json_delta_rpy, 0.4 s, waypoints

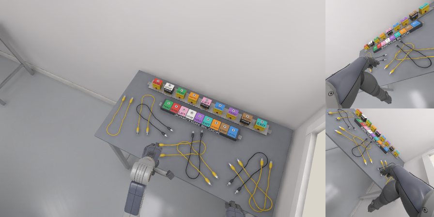R 343 -356 169, 0 0 -100, 100 0 0, 96, tips 15 -12 123, 21 106 124, 4 106 125, -13 107 122, -28 104 102. L 502 -8 218, 0 0 -100, -100 0 0, 96, tips 15 12 123, 21 -106 124, 4 -106 125, -13 -107 122, -28 -104 102. Base. Camera 233 -138 1236, 47 15 -87, 25 -97 -3

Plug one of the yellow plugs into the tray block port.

{"right": {"position": {"x": 98.2, "y": 27.8, "z": 32.9}, "rotation": {"roll": -7.6, "pitch": -13.9, "yaw": 19.7}}, "left": {"position": {"x": -0.1, "y": 0.4, "z": -0.9}, "rotation": {"roll": -0.1, "pitch": 0.0, "yaw": 0.0}}}
